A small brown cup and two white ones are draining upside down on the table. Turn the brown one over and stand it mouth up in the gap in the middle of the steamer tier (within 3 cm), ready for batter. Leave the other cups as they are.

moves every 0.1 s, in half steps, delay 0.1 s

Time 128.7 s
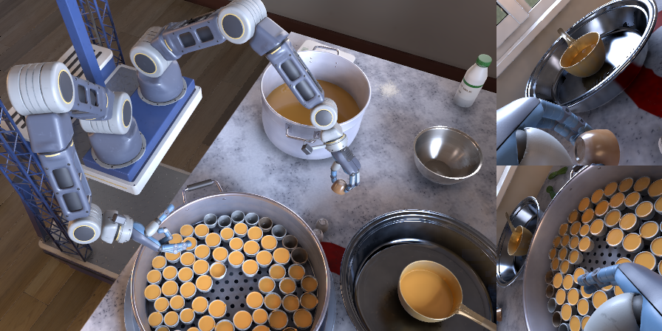C553 R456749390583503556537572441081t513489603i520589604m505590605r491534556e398658415 L563770436491598484421503561027t513482604i520441606m505443606r491464547e494680501

R568504530530484513500 L499476522487490520500
R572506533530486513500 L496476524485490522500
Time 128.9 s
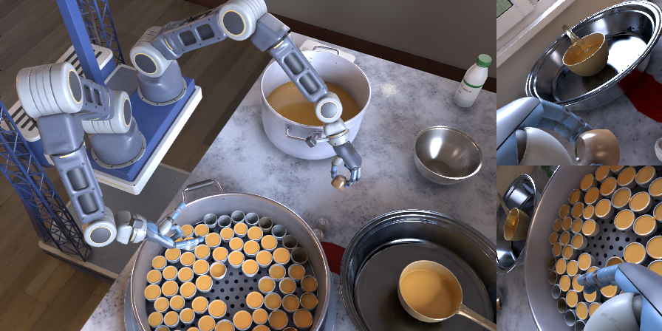C553 R465750394578500562536581454081t513489603i520589604m505590605r491534556e405659414 L563766438483596477418499557027t513482604i520441606m505443606r491464547e494678505

R574506535530488515500 L496476524485490522500
R576504536530488515500 L496476524487490522500
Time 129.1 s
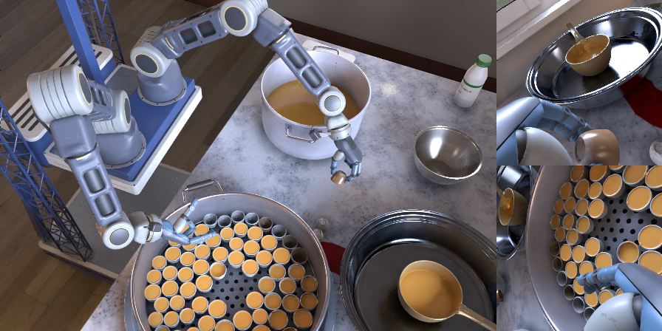C553 R471751397576497565535586463081t513489603i520589604m505590605r491534556e408660413 L562765440477594473417496555027t513482604i520441606m505443606r491464547e495678507

R581506536532490515500 L496476524487490522500
R585506539532492517500 L496478526487490522500
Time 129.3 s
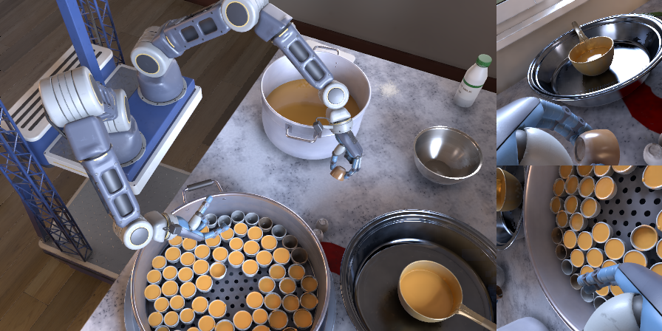C553 R482751401572493569531593478081t513489603i520589604m505590605r491534556e416663412 L562761442469589466415490551027t513482604i520441606m505443606r491464547e496677511

R589506542532494517500 L496480528487490522500
R590506544530498519500 L496478526485490522500
